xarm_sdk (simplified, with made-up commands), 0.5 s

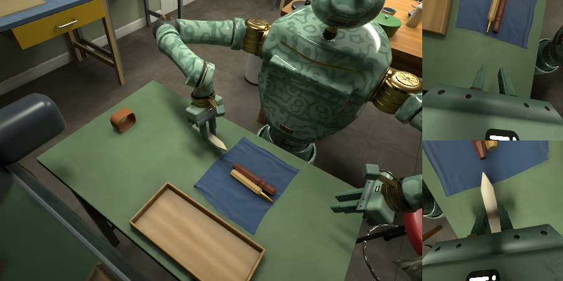R 479 -165 898, 3 25 -97, 99 -14 0, 25. L 499 241 960, 0 -50 -87, -100 0 0, 26. Base. Camera 932 125 1505, -55 -34 -76, -59 80 7
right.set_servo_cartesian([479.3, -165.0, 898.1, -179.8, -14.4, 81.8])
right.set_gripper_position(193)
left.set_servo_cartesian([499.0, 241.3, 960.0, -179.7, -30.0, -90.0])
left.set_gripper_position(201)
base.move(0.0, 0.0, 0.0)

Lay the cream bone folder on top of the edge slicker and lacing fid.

right.set_servo_cartesian([505.9, -43.4, 896.4, -180.4, -14.8, 89.3])
right.set_gripper_position(0)
left.set_servo_cartesian([499.0, 241.4, 960.0, -179.7, -30.1, -90.0])
base.move(0.1, 0.1, 0.0)
